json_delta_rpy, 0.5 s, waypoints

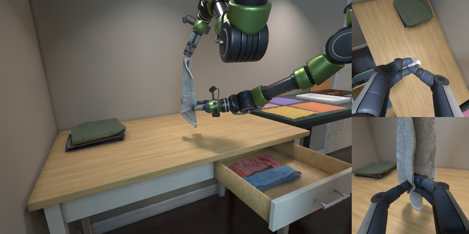R 602 117 988, 92 36 -13, 37 -93 6, 0, tips 0 -5 142, 12 7 144, -12 8 145. L 630 127 1230, 29 38 -88, 89 -45 10, 0, tips 0 4 141, 12 -4 144, -12 -4 144. Base. Camera -201 533 1184, 90 -36 -26, -38 -92 -5

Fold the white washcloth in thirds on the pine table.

{"right": {"position": {"x": -14.3, "y": -58.3, "z": 26.1}, "rotation": {"roll": -14.9, "pitch": 0.6, "yaw": 3.7}, "thumb": {"thumb_x": 0.0, "thumb_y": 18.4, "thumb_z": -10.5}, "index": {"index_x": 0.0, "index_y": -13.9, "index_z": -6.8}, "middle": {"middle_x": 0.0, "middle_y": -16.4, "middle_z": -7.7}}, "left": {"position": {"x": -0.2, "y": 14.9, "z": 0.9}, "rotation": {"roll": -7.7, "pitch": -1.8, "yaw": -2.9}, "thumb": {"thumb_x": 0.0, "thumb_y": -17.2, "thumb_z": -10.2}, "index": {"index_x": 0.0, "index_y": 14.3, "index_z": -8.1}, "middle": {"middle_x": 0.0, "middle_y": 14.5, "middle_z": -7.9}}}
